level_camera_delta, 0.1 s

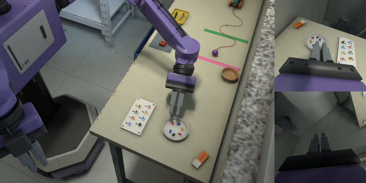R -205 480 177, 14 97 -21, 82 0 57, 11. L 122 695 427, -22 50 -84, -97 0 25, 11. Camera 740, 0 81 59, 100 0 0

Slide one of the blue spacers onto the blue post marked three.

R500500500 L497501489500500500500
